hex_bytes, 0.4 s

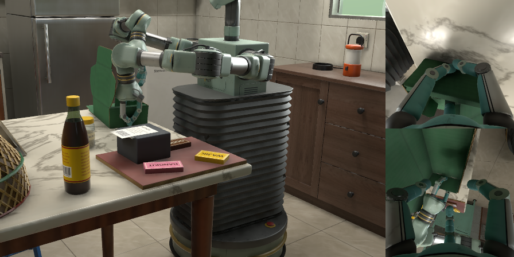R -215 300 1720, -4 85 -53, 100 6 2, 73, tips 0 -48 147, 39 23 147, -35 20 147. L -207 426 1577, 7 98 19, -42 21 -88, 13, tips 0 14 145, -5 3 143, -20 -12 145. Base. Camera 453, 1 27 96, 100 -2 0

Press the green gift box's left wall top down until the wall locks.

6FC8BF8FC8B98927D497A8008518007B87D38018477D9801804803800800800800EA08008238118337E48237D57E8817800800800
